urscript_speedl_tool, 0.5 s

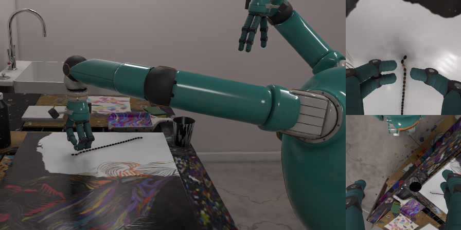R 263 136 1122, 0 100 0, -57 0 -82, 126, tips 0 -75 146, 12 74 147, -12 74 147. L -249 452 974, -1 100 -1, -65 1 76, 20, tips 0 19 129, 12 -18 130, -12 -18 130. Camera 1369, 2 32 95, 100 -7 0

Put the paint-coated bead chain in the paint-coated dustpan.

speedl(in_tool([0.000, 0.000, 0.000, 0.00, 0.00, 0.00]), a=5) # right
rq_move(0) # right
set_thumb([0.000, 0.000, 0.000]) # right
set_index([0.000, 0.000, 0.000]) # right
set_middle([0.000, 0.000, 0.000]) # right
speedl(in_tool([-0.001, 0.001, 0.046, 0.00, 0.00, -0.02]), a=5) # left
rq_move(220) # left
set_thumb([0.000, -0.006, 0.001]) # left
set_index([0.000, 0.001, -0.001]) # left
set_middle([0.000, 0.001, -0.001]) # left
